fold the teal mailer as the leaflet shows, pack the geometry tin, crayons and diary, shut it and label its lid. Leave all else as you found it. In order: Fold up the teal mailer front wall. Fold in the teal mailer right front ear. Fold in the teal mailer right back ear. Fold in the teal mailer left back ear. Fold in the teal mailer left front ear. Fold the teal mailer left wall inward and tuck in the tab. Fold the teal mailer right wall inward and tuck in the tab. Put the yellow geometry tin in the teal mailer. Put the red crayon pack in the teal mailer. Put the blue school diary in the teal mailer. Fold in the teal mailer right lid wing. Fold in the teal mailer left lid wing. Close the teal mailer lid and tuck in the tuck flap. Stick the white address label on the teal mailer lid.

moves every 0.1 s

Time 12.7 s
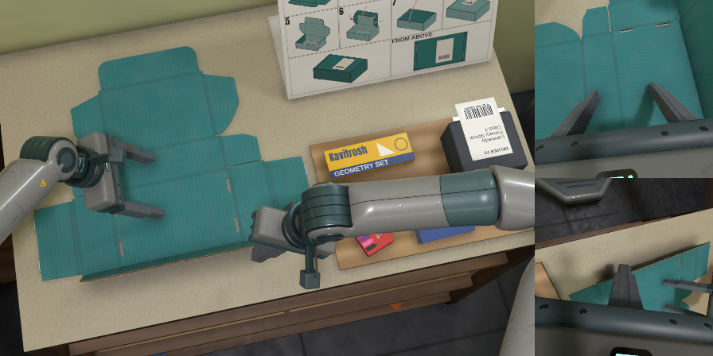C571 R499808320460592497409460508000e611739320 L449827357549586511522500403100e387737276

R520528495510472512500
R513543500507481508500
R506544517503490504500
R500534535e496521502
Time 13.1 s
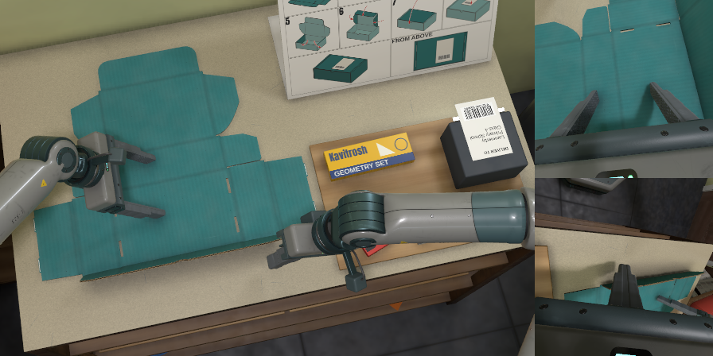C571 R505820321451587493416451479000e621752315 L449827357549586511522500403100e387737276

R492517551e482509509
R483505555e472504514
R467497548501501500500e459501519
R453493533e450500521
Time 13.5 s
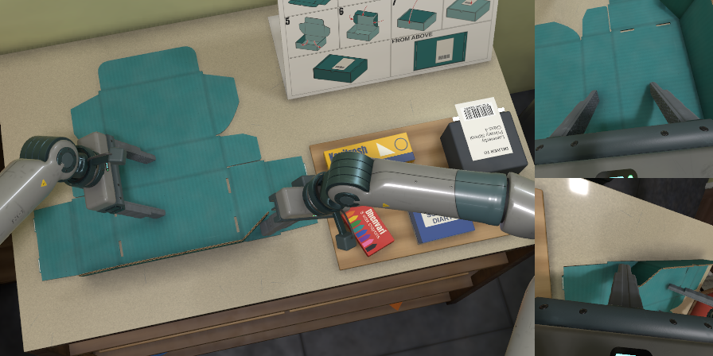C571 R499824338451587492416450478000e613754319 L449827357549586511522500403100e387736276

R443493509e447496520
R443496488
R456498472
R472499466
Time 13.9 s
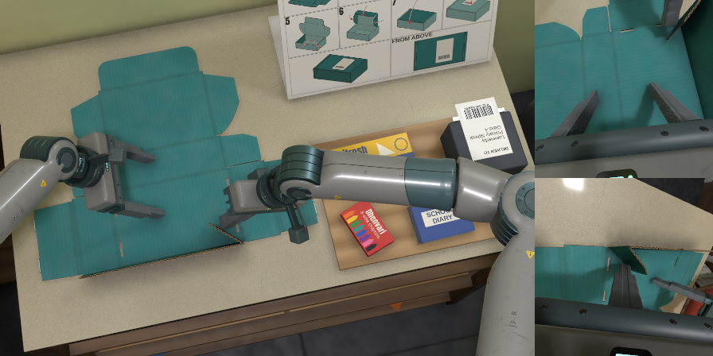C571 R481823338451587493416451478000e596753325 L449827357549586511522500403100e387736276

R487500474
R496500488500500500500
R501499508499500498500
R504499524499500495500
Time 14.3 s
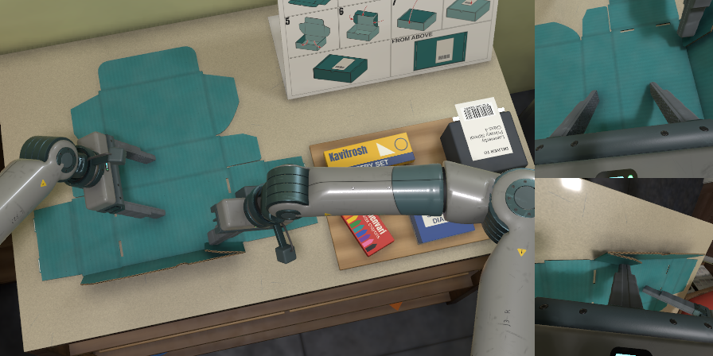C571 R478823332451587494416451478000e594752326 L449827357549586511522500403100e387737276

R507498541499500492500
R511497551499500489500
R520497556500500486500e474486505 Le502507503
R530497554501500484500
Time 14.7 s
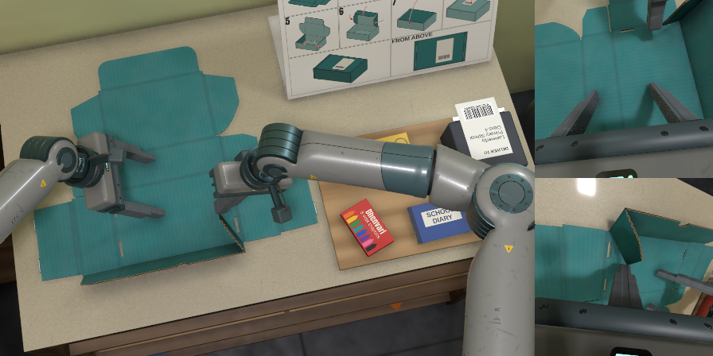C571 R481822348462592492410461479000e587749327 L449827357549586511522500403100e387737276

R539496550503501482500
R545497547504501481500
R545499546505500481500
R541503545505500481500
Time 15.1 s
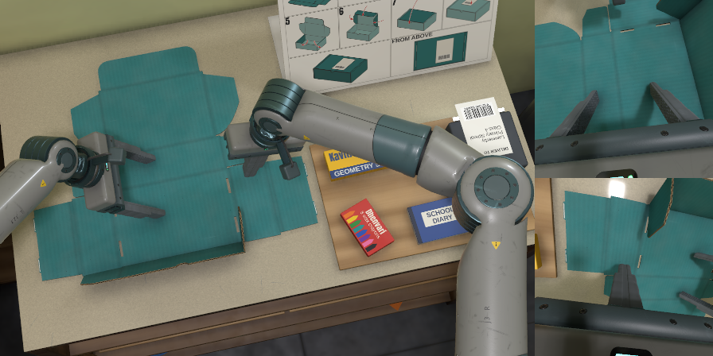C571 R493821364480598495405479478000e581744328 L449827357549586511522500403100e387737276

R529509541504500484500
R516514534503500487500
R506512522502500492500
R503507511502500495500
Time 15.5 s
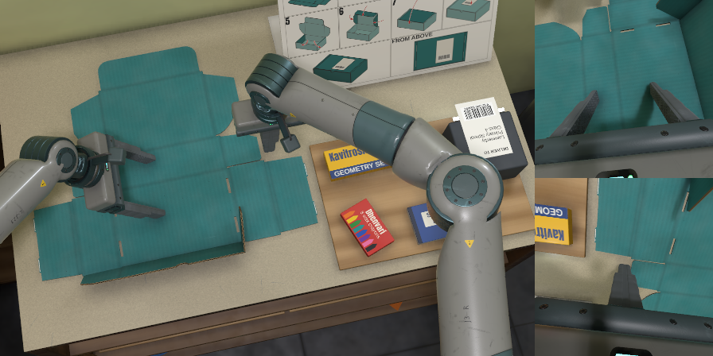C571 R502825378498600499403498478000e571744328 L449827357549586511522500403100e387737276

hold
R501500500
hold
hold
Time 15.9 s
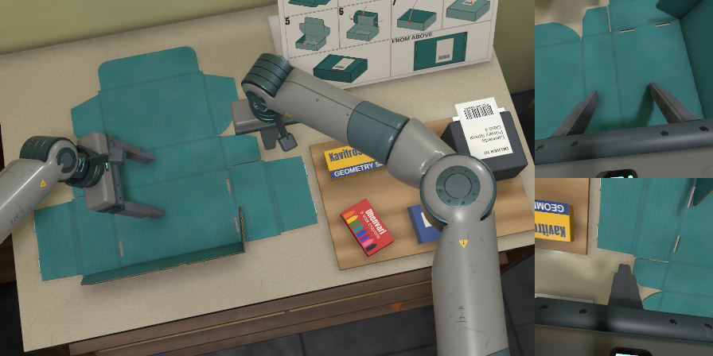C571 R503825379500600500403500478000e570744328 L449827357549586511522500403100e387737276

hold
hold
R500501499
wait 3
R499508500
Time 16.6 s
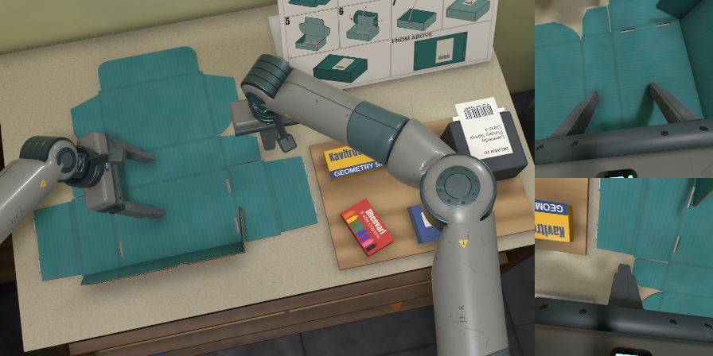C571 R503826379500600500403500478000e570744328 L449827357549586511522500403100e387737276

R497515501
R495515500
R493508499
R492502498
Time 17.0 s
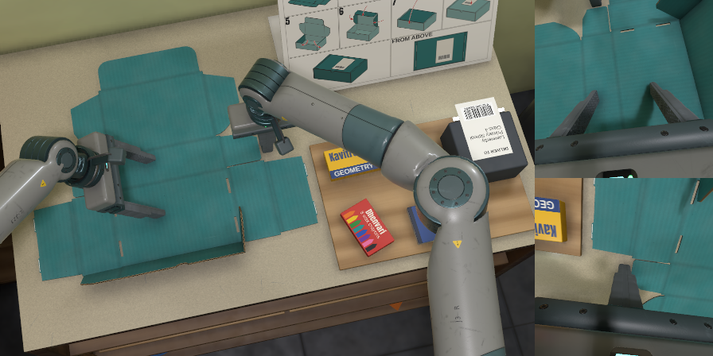C571 R501829379501600500402501478000e568747328 L449827357549586511522500403100e387737276

R490501497
R491499498
R493496498
R493491498
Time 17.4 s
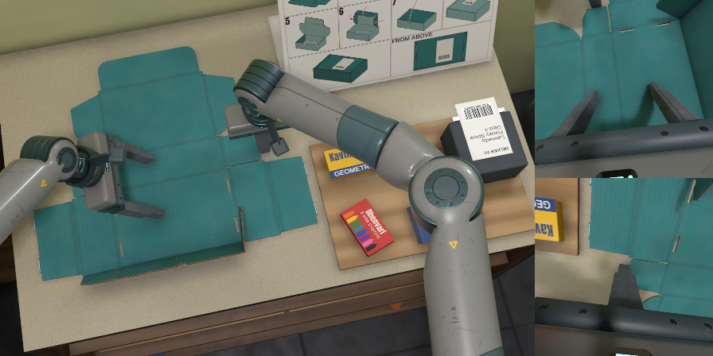C571 R500829379502600500402502478000e566747328 L449827357549587511522500403100e387737276

R493486498
R491482497
R489479496
R485477495
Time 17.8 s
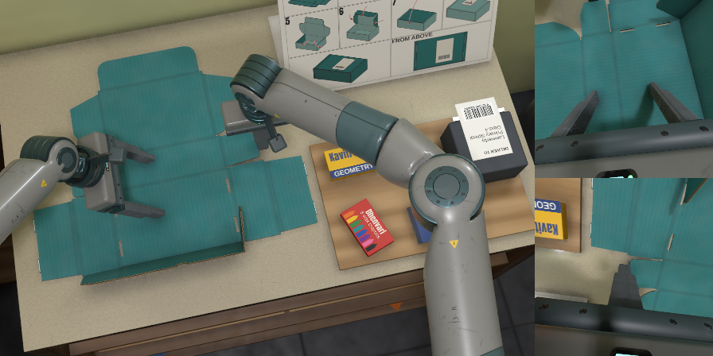C571 R499824379502600500402502478000e565744328 L449827357549587511523500403100e387737276

R480476494
R475478493
R471482492e477490497
R467488492
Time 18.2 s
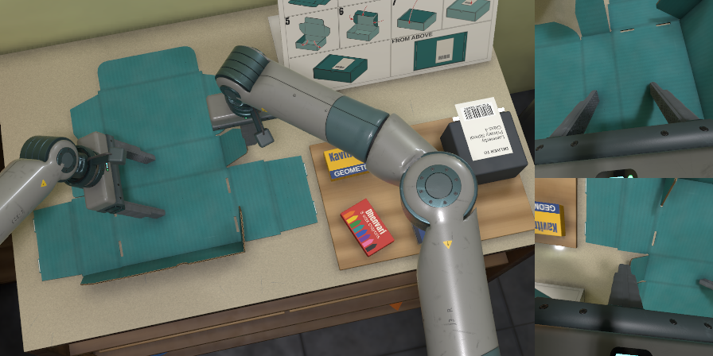C571 R494816378502600500402502478000e560739327 L449827357549587511523500403100e387737276

R466493492
R466498492
R466505492
R468515492
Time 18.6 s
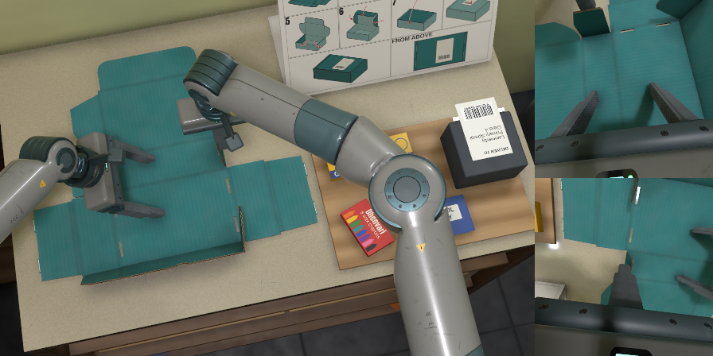C571 R480815374501600500403501478000e549739326 L449827357549586511523500403100e387737276

R472522493
R478526495
R485528496
R491524497
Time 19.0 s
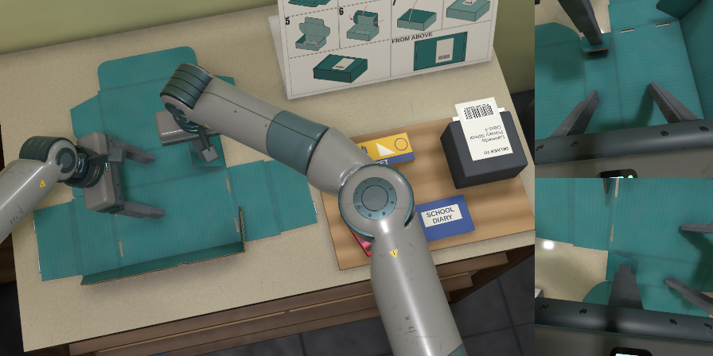C571 R471823372501600500403501478000e541745324 L449827357549586511523500403100e387737276

R496519498
R498511499
R499504498500501501500
R500500489499510503500
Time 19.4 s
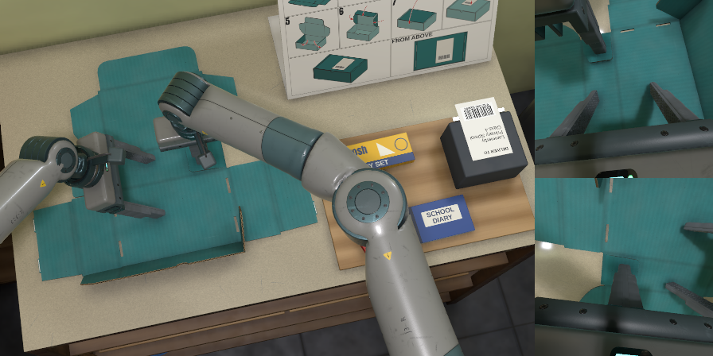C571 R470827372500600500402500478000e540747324 L449827357549586511523500403100e387737276

R499496477497520506500
R498493466494529509500
R498489463492535510500
R498488467490538510500
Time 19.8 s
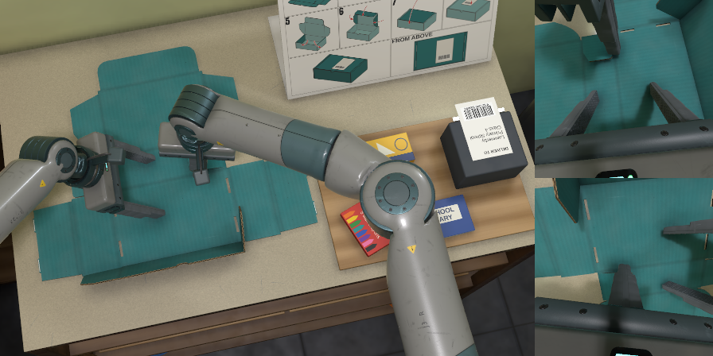C571 R469825363491600497401491508000e551745327 L449827357549586511523500403100e387737276

R496489470488539510500e531497504
R494491474487538510500
R494492478486538509500
R493493480485537509500
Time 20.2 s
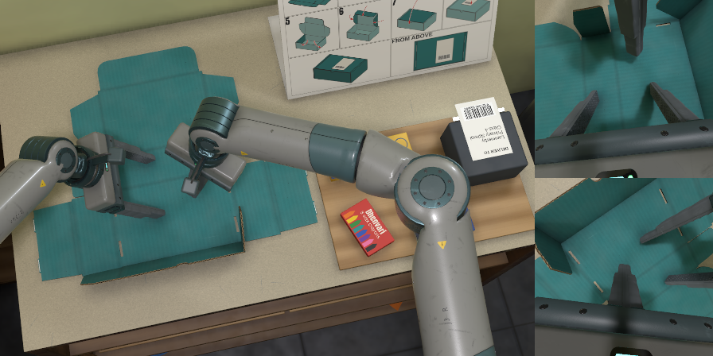C571 R467822353477597491417485554000e561744328 L449827357549586511523500403100e387737276

R493493480484537509500
R492494480484537509500
R493494481484537509500
R493494482485534509500e523502500
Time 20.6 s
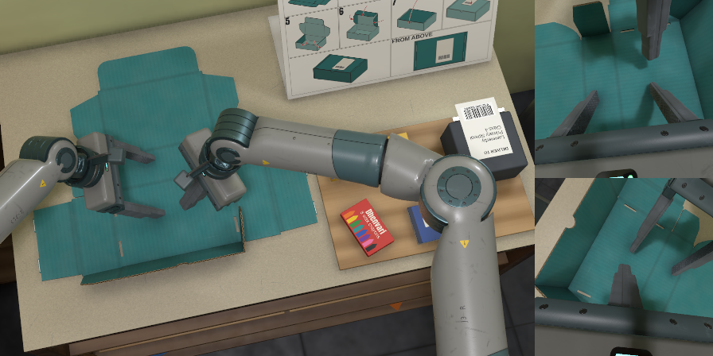C571 R465820346461591487451492587000e571745328 L449827357549586511523500403100e387737276

R494495485487530508500
R496496490492519505500
R498498495496509503500
hold
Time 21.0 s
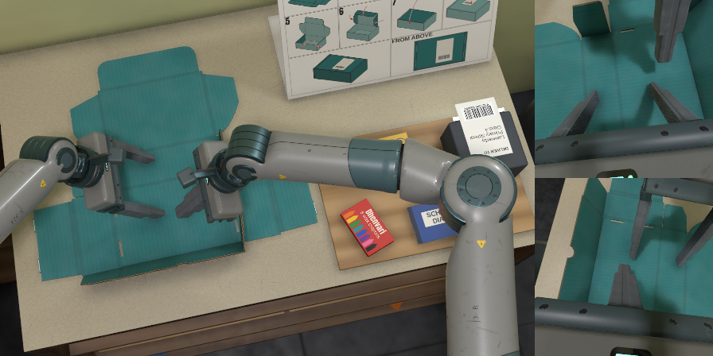C571 R463819342452587489477500597000e576745328 L449827357549586511522500403100e387737276

R500500500
R501500499500500500500
hold
hold
